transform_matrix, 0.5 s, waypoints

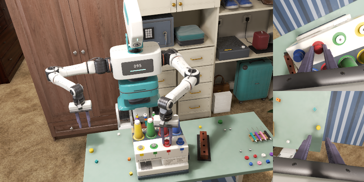R 342 -376 232, 0 0 -100, 0 -100 0, 45. L 580 93 226, 0 0 -100, -27 -96 -1, 28. Base. Camera 1663 -105 1270, -84 5 -54, 11 99 -9
right matrix: 1.000 -0.005 0.004 0.342 -0.005 -1.000 -0.005 -0.376 0.004 0.005 -1.000 0.232; gripper: 0.045
left matrix: 0.964 -0.267 0.004 0.580 -0.267 -0.964 0.005 0.093 0.003 -0.006 -1.000 0.226; gripper: 0.028
base: 0.000 0.000 0.000

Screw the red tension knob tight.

right matrix: 1.000 -0.003 0.006 0.342 -0.003 -1.000 -0.003 -0.376 0.006 0.003 -1.000 0.232
left matrix: 0.955 0.298 0.001 0.579 0.298 -0.955 0.005 0.093 0.003 -0.005 -1.000 0.226; gripper: 0.043
